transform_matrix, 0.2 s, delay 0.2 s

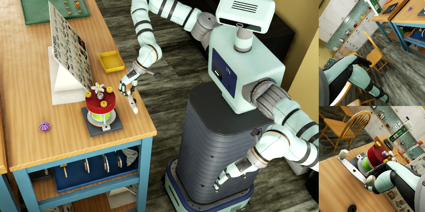R 464 -142 112, 0 0 -100, 100 2 0, 7, tips 13 29 104, 20 49 105, 5 48 105. L 356 448 249, 0 0 -100, -100 0 0, 81, tips 13 10 103, 18 -89 104, 3 -90 105. Base. Camera 854 865 1188, -33 -60 -73, -91 40 8
right matrix: -0.023 1.000 0.001 0.464 1.000 0.023 0.001 -0.142 0.001 0.001 -1.000 0.112; gripper: 0.007; thumb: 0.013 0.029 0.104; index: 0.020 0.049 0.105; middle: 0.005 0.048 0.105
left matrix: 0.001 -1.000 -0.001 0.356 -1.000 -0.001 -0.002 0.448 0.002 0.001 -1.000 0.249; gripper: 0.081; thumb: 0.013 0.010 0.103; index: 0.018 -0.089 0.104; middle: 0.003 -0.090 0.105
base: 0.000 0.000 0.000

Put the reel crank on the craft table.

right matrix: -0.037 0.999 0.000 0.446 0.999 0.037 -0.003 -0.132 -0.003 0.000 -1.000 0.046; gripper: 0.000; thumb: 0.014 0.041 0.100; index: 0.019 0.043 0.103; middle: 0.005 0.041 0.102
left matrix: 0.001 -1.000 -0.002 0.356 -1.000 -0.001 -0.002 0.448 0.002 0.002 -1.000 0.248
